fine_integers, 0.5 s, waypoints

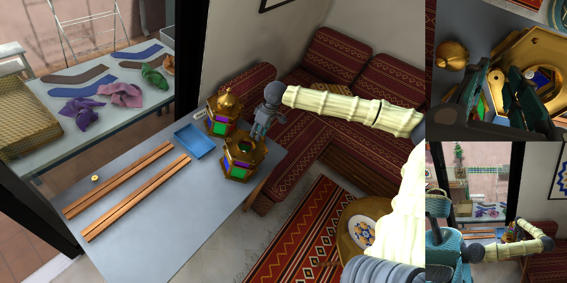R 609 -593 195, 0 0 -100, -15 99 0, 33. Base. Camera 278 83 948, 42 -48 -77, -63 -76 13
60920,-59334,19495,2309,-31327,-4,3252,0,0,0

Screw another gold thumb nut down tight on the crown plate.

60920,-59323,19537,2313,-31325,-18,1957,-2,2,-4
